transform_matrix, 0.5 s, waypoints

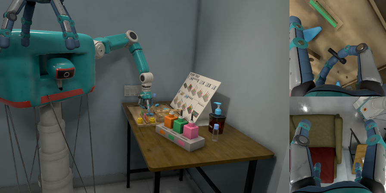R 513 -319 1216, 0 0 -100, 0 100 0, 126, tips 0 -73 123, 72 0 123, 0 72 123, -72 0 123. L 202 568 785, 0 0 -100, -69 -73 0, 4, tips 0 9 110, 87 0 116, 0 -8 110, -83 0 118. Base. Camera 895 -562 1222, -51 82 -26, 84 53 3
right matrix: -1.000 0.001 0.000 0.513 0.001 1.000 0.000 -0.319 0.000 0.000 -1.000 1.216; gripper: 0.126; thumb: 0.000 -0.073 0.123; index: 0.072 0.000 0.123; middle: 0.000 0.072 0.123; ring: -0.072 0.000 0.123
left matrix: 0.728 -0.686 0.000 0.202 -0.686 -0.728 0.004 0.568 -0.003 -0.003 -1.000 0.785; gripper: 0.004; thumb: 0.000 0.009 0.110; index: 0.087 0.000 0.116; middle: 0.000 -0.008 0.110; ring: -0.083 0.000 0.118
base: 0.000 0.000 0.000

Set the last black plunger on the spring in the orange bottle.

left matrix: 0.727 -0.686 0.000 0.223 -0.686 -0.727 0.005 0.564 -0.003 -0.004 -1.000 0.841; gripper: 0.000; thumb: 0.000 0.008 0.108; index: 0.087 0.000 0.117; middle: 0.000 -0.005 0.108; ring: -0.079 0.000 0.120
